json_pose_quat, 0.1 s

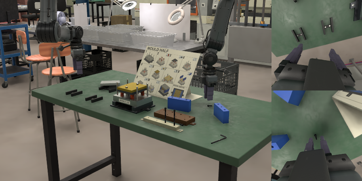R 131 -495 51, 0 0 -100, 97 23 0, 26. L 300 201 171, 0 0 -100, -94 -34 0, 94. Base. Camera -1625 -114 622, 96 0 -29, -1 -100 -2
{"right": {"position": [0.131, -0.495, 0.051], "rotation": [0.000, -0.621, -0.784, 0.001], "gripper": 0.026}, "left": {"position": [0.300, 0.201, 0.171], "rotation": [0.000, 0.819, -0.574, -0.001], "gripper": 0.094}, "base": [0.000, 0.000, 0.000]}

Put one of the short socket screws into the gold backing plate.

{"right": {"position": [0.131, -0.514, 0.043], "rotation": [0.000, -0.611, -0.792, 0.001]}}
